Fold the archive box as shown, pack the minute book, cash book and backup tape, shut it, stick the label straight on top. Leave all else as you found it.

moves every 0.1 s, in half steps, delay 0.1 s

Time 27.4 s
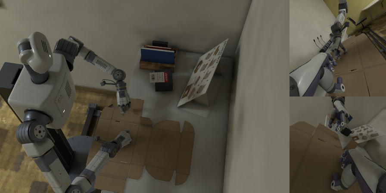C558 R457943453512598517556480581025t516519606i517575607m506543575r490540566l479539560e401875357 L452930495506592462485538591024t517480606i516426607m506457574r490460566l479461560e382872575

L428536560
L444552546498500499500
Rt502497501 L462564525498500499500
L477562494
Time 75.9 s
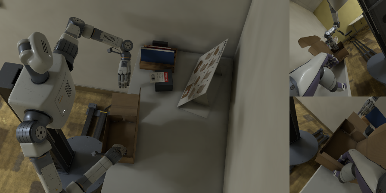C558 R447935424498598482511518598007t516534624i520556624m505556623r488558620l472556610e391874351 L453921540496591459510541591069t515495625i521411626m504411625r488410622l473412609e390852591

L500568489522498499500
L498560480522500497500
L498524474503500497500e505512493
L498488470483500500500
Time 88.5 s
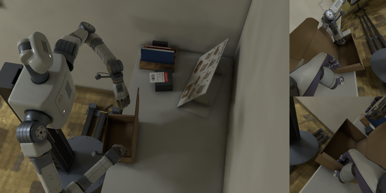C558 R447935423498598482511518598007t515534624i520556624m504556623r488558620l472556610e391874351 L452904495500600500475500597032t515477624i521430625m504430625r487429622l473427609e403858587

hold
Lt500502501i501496501m500499501
Lt500512502i501486503m501491502r501507497l500504499
Lt500524501i502476501m501479502r502526479l503519492
Lt500529499i502475499m502473501r503531458l506532475
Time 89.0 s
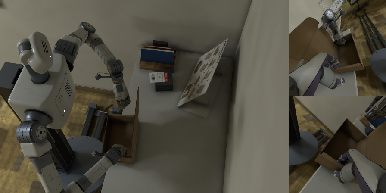C558 R447935423498598482511518598007t515534624i520556624m504556623r488558620l472556610e391874351 L452904495500600500475500597047t515484626i522420628m504424627r488434619l473430608e403858587

Lt500523497i502479497m502474498r501519457l506528459
Lt500513497r501504469l503514464
Lr500499489l500502478
Lr500500497l500500494
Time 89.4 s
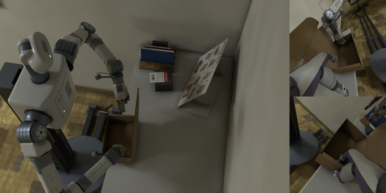C558 R447935423498598482511518598007t515534624i520556624m504556623r488558620l472556610e391874351 L452904495500600500475500597096t515511623i524396625m506395625r490460570l479462566e404858587

R501506498 L502500501500498500500t500494501i500503500m500504500r500500497l500499496
R508506494 L515484518500480500500t500483501i500511500m500512500
R520506490497502501500 L530464542500458500500t500484501i500510500m500512500
R535506485497504501500 L540454556500444500500t500488500i500507499m500512500r500500499e464468523
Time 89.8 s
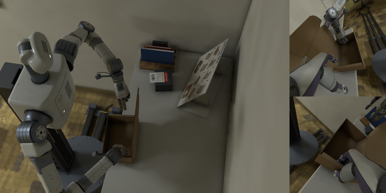C558 R448935423498598482511518598007t515534624i520556624m504556623r488558620l472556610e391874351 L454901498500600500466500594082t515501624i523405627m506402625r490460567l479461560e403857588

R545504480500506500500 L541456559500440500500t500487500i500509499m500512500e457484513
R555504475500506500500 L543462559500440500500t500486500i500511500m500512500e455502501
R558504474500508500500 L543470564500440500500t500493500i500511500m500512500
R558504474498508499500t504528488i500486494m500492497l500498499 L545478566500440500500t500497500i500510500m500506500
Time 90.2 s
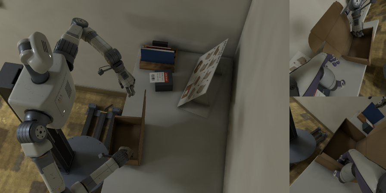C558 R458935419497598482515518597007t515534624i520556624m504557624r488558620l472557610e397873353 L464892512500600499427500568050t515484624i523419626m506419625r490460567l479461560e392853590

R555504475498508499500 L543486570502438501500t500498500i500505500m500505500
R555502477498506499500 L545494571502438501500i500504500m500504500
R555502477500506500500 L543498570502440501500m500502500r500500499
R547502480500506500500 L543498570501442498500t501490499i500507499m500505499r500500498l500500498
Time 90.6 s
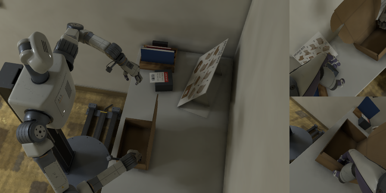C558 R468935415497598482519518597007t515534624i519556624m504556624r488558620l472555609e401873354 L471890525500600499406500535043t515482624i523425626m506424625r490460567l479461560e388857588

R535502485t503525490i501488495m501493497 L545498571501440498500t500498500i500502500m500502500r500500499l500500499
R520502492498502499500t501511497i501495498m500497499 L545498571502440501500t500501500i500499500m500500501l500500501
R508502496498502499500t500499500i500501500m500501500r500501500l500501500 L545498571502440501500m500498500r500500501l500500501
Rt500498500i499503500m500503500r500503500l500503500 L545498571502440501500i500498500m500499500
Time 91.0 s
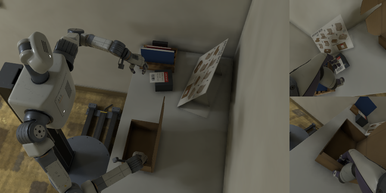C558 R474935412496598482521519596009t515532624i520556624m504557624r488558620l472555609e405872356 L482889542500600500401500487039t515480624i523426625m506426626r490460566l478461560e391865583

R501502498t500496499i499505500m500505500r500505500l500505500 L543500570502440501500
Rt500493500i500510501m500510501r500508501l500513500 L543498570502440501500
Rt500496500i501507501m500506501r500505501l500510500 L545498571501440498500
R500492500506500500500i501505501m500505501r500504501l500508500 L544498573501440498500
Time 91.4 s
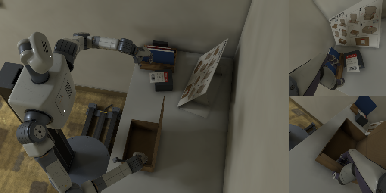C558 R474935412496598482521519596024t515526624i520565625m504565625r488565621l472566609e405872356 L491889557500600500416500446041t515481624i524425625m506425625r490460566l478461560e400869579

R501480498513500498500r500502501 L543498570502442501500
R501466496523500495500i501501500 L543498570502442501500e563500488
R501454496532498492500 L543498570502440501500e566496487
R499448496537498492500 L543496570502440501500
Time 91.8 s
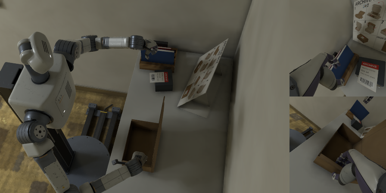C558 R475930412498600493522507597026t515526624i521567625m504567625r488567622l472569609e403871354 L499889570500600500442500419041t515481624i524425625m506425625r490460566l478461560e409870577

R499450496537500492500 L541496570500442500500
R498462489536500494500 L536498559501452498500
R497474478538500494500 L528500546503462499500
R494492468537500492500 L515500524502478501500
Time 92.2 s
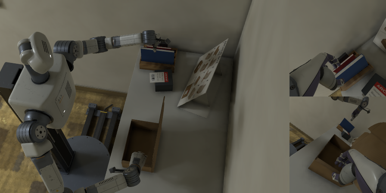C558 R474920411504598520521480596026t515526624i521567625m504567625r488567622l472569609e396871350 L507888583500600500476500403041t515481624i524425625m506425625r490460566l478461560e422869573

R490508463534500493500
R491520471523500495500 L500500500
R496526488511500498500 L500500500
R500524500
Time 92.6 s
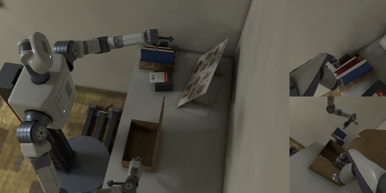C558 R473923406509591540519459589026t515526624i521567625m504567625r488567622l472569609e390874351 L508888585500600500483500401041t515481624i524425625m506425625r490460566l478461560e426868571

R502518501
R501518498
hold
hold
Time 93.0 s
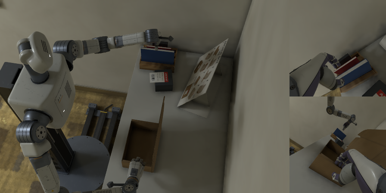C558 R473923406509591541519458589028t515526624i521569625m504570625r488567622l472569609e390875352 L508888585500600500483500402041t515481624i524425625m506425625r490460566l478461560e426868571

Rm500497501
Ri499497500m500496501
Ri499496500 L503512499
Rm500495501 L503526499
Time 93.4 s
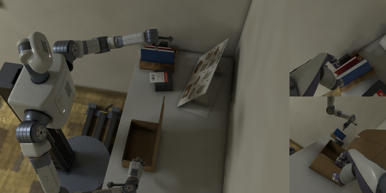C558 R473923406509590542518457588028t515526624i521569626m504570625r488567622l472569609e390875352 L508889585500600500483500402041t515481624i524425625m506425625r490460566l478461560e426868571

L503548499
Ri500496499m500494500 L504562499
L504564499
L503554499
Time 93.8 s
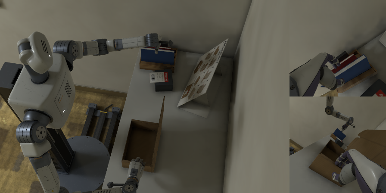C558 R473923406510590542518457588027t515526624i521567625m504569626r488567622l472569609e390875352 L508900585500600500483500402041t515481624i524425625m506425625r490460566l478461560e423872569

L503540499e490506499
Rm500494500 L503526499
Ri501499499m500493499 L503514499
Ri501499500
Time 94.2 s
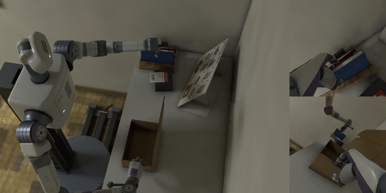C558 R473923406510590542518457588026t515526624i521566625m504569626r488567622l472569609e390875352 L508906585500600500483500402041t515481624i524425625m506425625r490460566l478461560e422873568

hold
Ri500501500 L503502499t500495500i500505500m500505500
Rm500493499
Lt500495500i500505500m500505500
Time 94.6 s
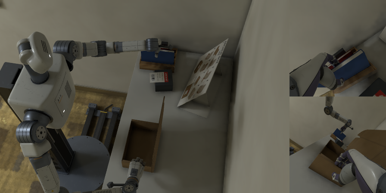C558 R473923406510590542518457588026t515526624i521566625m504568625r488567622l472569609e390875352 L508906585500600500483500402033t515478624i524429625m506429625r490460566l478461560e422873568

Ri500501501m500493499 Lt500496500i500505500m500505500
Ri500501501m500493499 Lt500496500i500505500m500505500
Lt500496500i500505500m500505500
Lt500496500i500505500m500505500
